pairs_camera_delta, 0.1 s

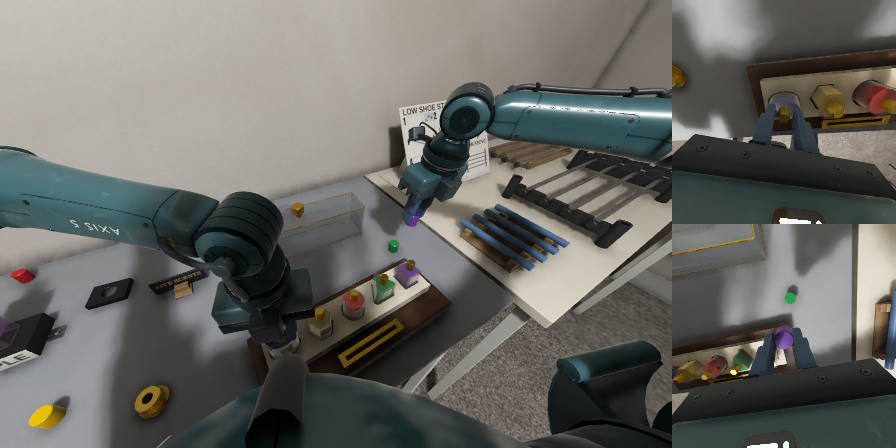R 164 -22 471, -9 65 76, 86 -33 38, 25. L -85 166 342, 0 75 66, 98 -13 15, 25. Base. Camera 460, 0 -75 -66

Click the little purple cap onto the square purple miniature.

R: position x=+0 y=+0 z=+0 grip=-24 | L: position x=+0 y=+0 z=+0 rotation rx=+0.1 ry=+0.0 rz=+0.0 grip=+4 | base forward=+0 left=+0 turn_left=+0.0
